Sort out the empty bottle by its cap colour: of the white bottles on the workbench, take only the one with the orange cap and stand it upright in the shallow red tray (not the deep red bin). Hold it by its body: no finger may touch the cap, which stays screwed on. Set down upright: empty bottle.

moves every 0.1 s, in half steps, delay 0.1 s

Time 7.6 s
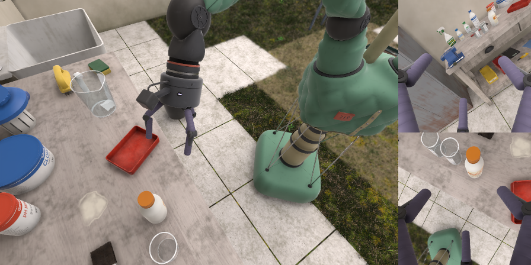C556 R485593303481586452402483508102e560520389 L664593288405507468470513594102e743514347

R437524404515524511500
R449526423511522511500
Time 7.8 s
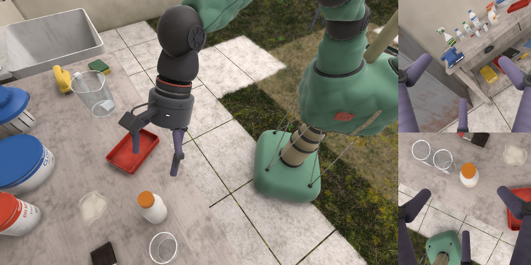C556 R479594295476587457403480513102e557529380 L664593288405507468470513594102e743514347

R467520448507518508500
R483512472
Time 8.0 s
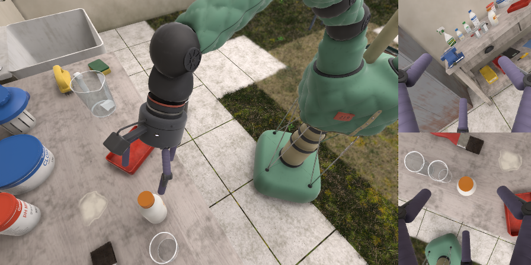C556 R475596289472588461404477518102e556536373 L664593288405507469470513594102e743514347

hold
R500500500
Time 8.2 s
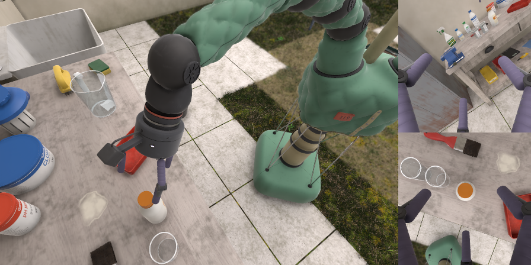C556 R474597288470588462405476520102e556539371 L664593288405507469470513594102e743514348

hold
hold
hold
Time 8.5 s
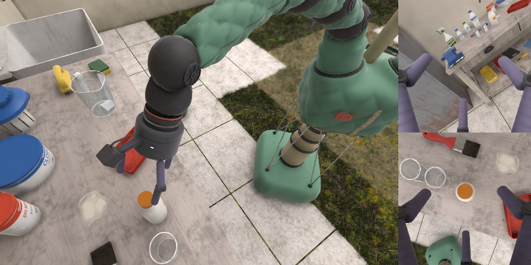C556 R474597288470588462405476520102e556539371 L665593288405507469470513594102e743514347

hold
R504496505
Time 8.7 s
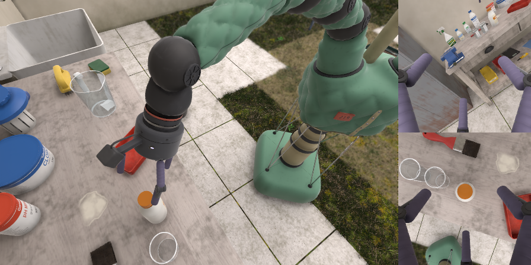C556 R474597288470588462405476520102e556539371 L665593288405507469470513594102e743514347

R507496506
hold
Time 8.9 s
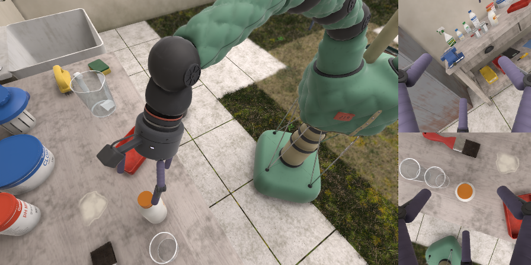C556 R474597288470588462405476520102e556539371 L664593288405507469470513594102e743514347

hold
hold
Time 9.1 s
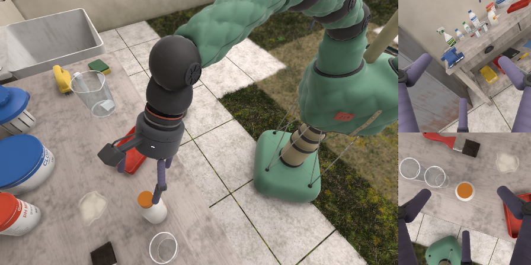C556 R475597288470588462405476520102e556538372 L664593288405507469470513594102e743514347

hold
R500522500
R499548496 L505498502
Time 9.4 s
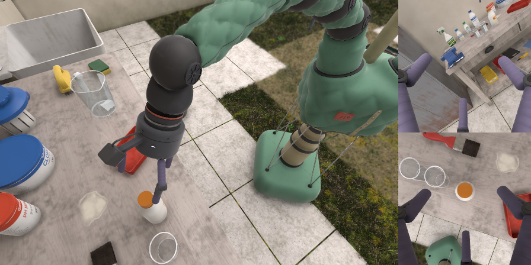C556 R475597288470588462405476520102e556538372 L664593288405507469470513594102e743514347

R495580493
R494598490
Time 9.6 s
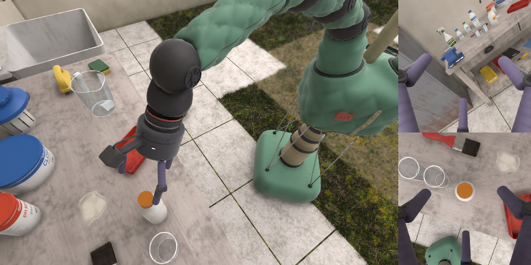C556 R474601288470588463405476520102e555541371 L665593288405507469470513594102e743514348

R495608491
R497612493
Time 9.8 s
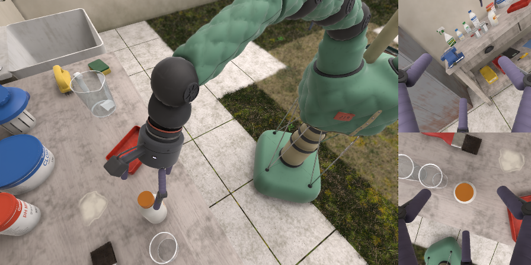C556 R473609287470588463405476520102e554545370 L665593288405507469470513594102e743514348

R497610497
R497604499498500501492
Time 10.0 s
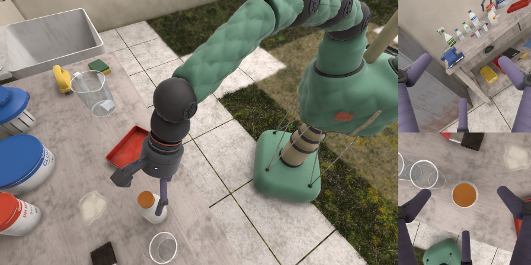C556 R473618286470588463405476520102e553549369 L665593288405507469470513594102e743514348

R500590500
R502568499
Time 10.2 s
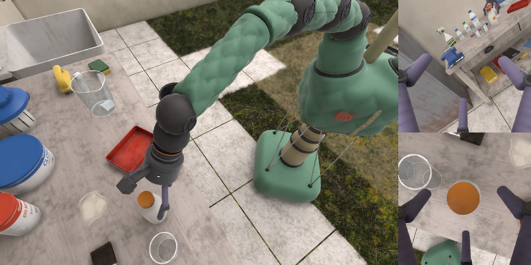C556 R472627286470588462405476520102e552554368 L665593288405507469470513594102e743514348

R502540499
R503520501
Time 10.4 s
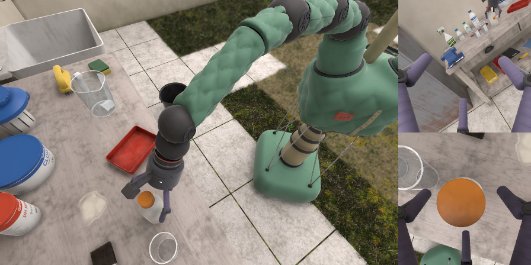C556 R472633286470588462405476520095e552556367 L665593288405507469470513594102e743514348

hold
R503500503500500500469
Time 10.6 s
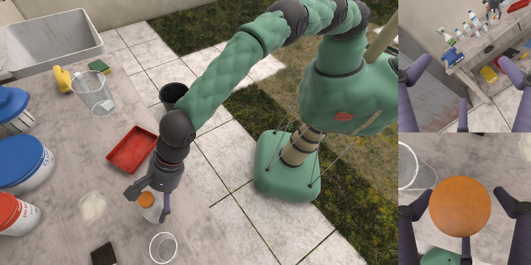C556 R472634285470587462405476520094e552557367 L665593288405507469470513594102e743514348

hold
hold
